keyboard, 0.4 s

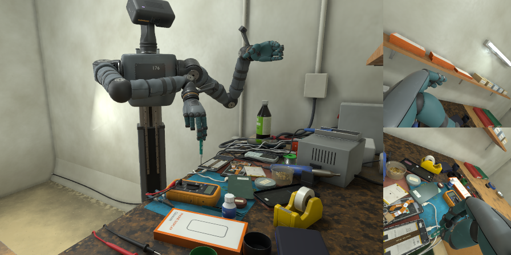R 30 221 846, 7 99 -10, 16 -11 -98, 1, tips 15 38 124, 24 56 126, 6 53 124, -11 43 56, -22 42 51. L 250 -69 923, -39 24 -89, -87 23 44, 96, tips 15 12 123, 21 -106 124, 4 -106 125, -13 -107 122, -28 -104 102. Camera 342, 0 22 98, 100 1 0

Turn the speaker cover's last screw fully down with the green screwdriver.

R> a1 r1 e4 x1 thumb -1 -1 0 middle 0 1 1 little 1 0 1
